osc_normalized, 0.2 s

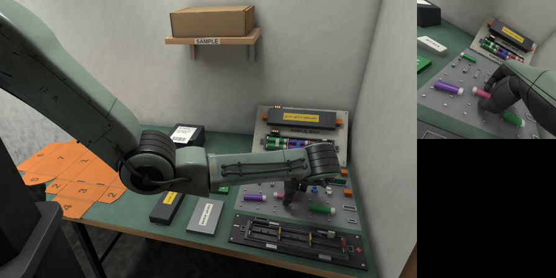R 228 -563 20, 10 14 -99, 91 -42 4, 15, tips 20 32 149, 20 81 150, 8 52 89, -13 48 80. Base. Camera -344 -315 578, 86 -4 -51, -9 -99 -6

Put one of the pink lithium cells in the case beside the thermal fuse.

[0.000, 0.000, -0.003, 0.000, 0.000, 0.000, 0.74, 0.000, 0.007, 0.000, 0.000, 0.000, 0.000, 0.000, 0.000, 0.000, 0.000, 0.000, 0.000, 0.000, 0.000, 0.000]
